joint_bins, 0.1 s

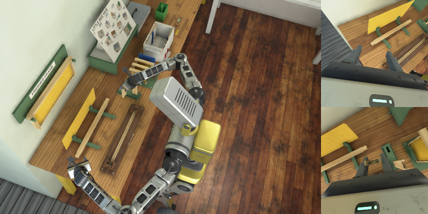R joints 76 58 -82 110 -130 74 68, 532 -278 198, 56 -12 -82, -22 -98 0, 35. L joints 91 73 -98 95 -65 40 -35, 540 303 239, 53 -52 -67, -70 -71 0, 70. Torso joints 441. Base. Camera 1 744 1781, 13 -51 -85, -94 -34 6

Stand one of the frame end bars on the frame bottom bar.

127 136 129 132 139 113 100 0 128 128 128 128 128 128 128 163 128 128 128 128
